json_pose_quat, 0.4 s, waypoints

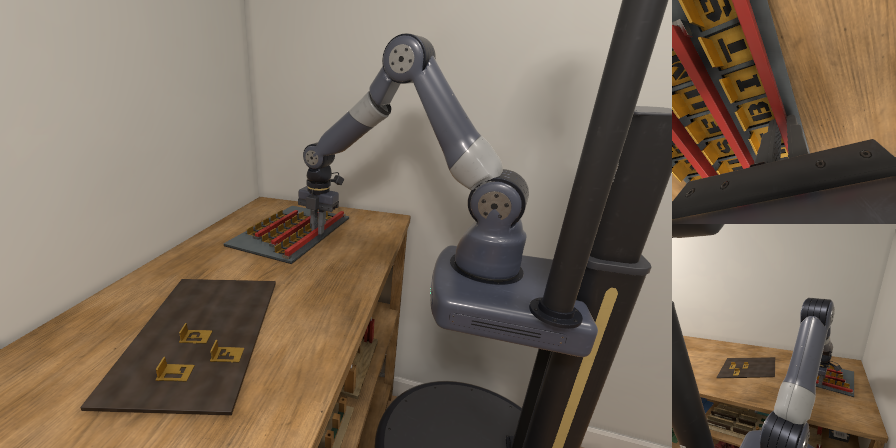R 528 -94 27, 3 -1 -100, -99 14 -3, 11. Base. Camera 158 847 468, 29 -88 -39, -95 -32 1
{"arm": {"position": [0.528, -0.094, 0.027], "rotation": [0.009, -0.656, 0.755, -0.014], "gripper": 0.011}, "base": [0.000, 0.000, 0.000]}

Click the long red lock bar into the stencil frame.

{"arm": {"position": [0.529, -0.093, 0.022], "rotation": [0.005, -0.656, 0.755, -0.008], "gripper": 0.000}, "base": [0.000, -0.001, 0.000]}
